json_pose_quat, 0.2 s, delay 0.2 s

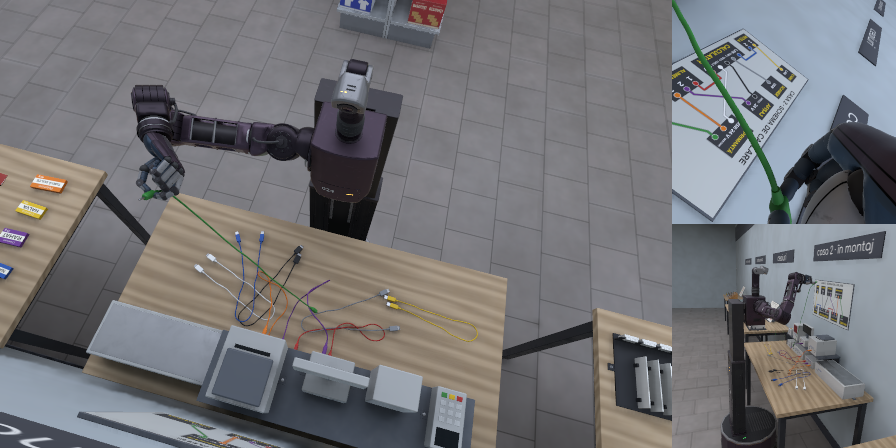R 393 -322 1541, 98 -17 -12, 17 99 0, 2, tips 13 28 91, 16 48 92, 6 38 53, -8 36 47, -18 35 42. Base. Camera 682 57 2210, -43 -4 -90, -22 97 6
{"arm": {"position": [0.393, -0.322, 1.541], "rotation": [0.662, 0.061, 0.745, -0.057], "gripper": 0.002, "thumb": [0.013, 0.028, 0.091], "index": [0.016, 0.048, 0.092], "middle": [0.006, 0.038, 0.053], "ring": [-0.008, 0.036, 0.047], "little": [-0.018, 0.035, 0.042]}, "base": [0.000, 0.000, 0.000]}

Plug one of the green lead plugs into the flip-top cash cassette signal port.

{"arm": {"position": [0.390, -0.439, 1.537], "rotation": [0.645, 0.144, 0.740, -0.123], "gripper": 0.000, "thumb": [0.017, 0.051, 0.075], "index": [0.021, 0.025, 0.071], "ring": [-0.008, 0.036, 0.046]}}
